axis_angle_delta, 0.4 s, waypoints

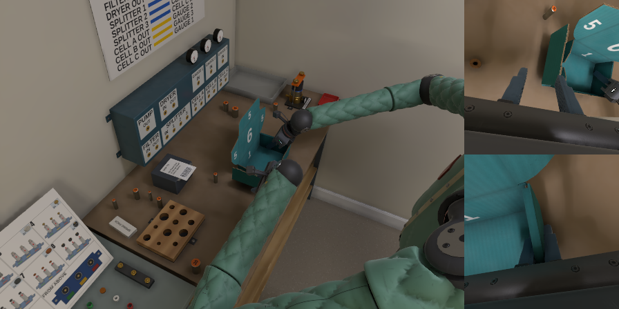R 743 -343 23, 55 8 -83, 15 -99 0, 9. L 618 -36 138, 57 -25 -78, 14 -91 39, 45. Camera 232 676 1034, 41 -60 -69, -81 -58 1

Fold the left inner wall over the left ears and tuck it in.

right position: -0.1 0.0 -1.4; rotation: 0.48 -0.87 -0.07 1.3; gripper: 0.7
left position: 7.1 1.6 -2.6; rotation: -0.26 -0.92 0.30 3.3
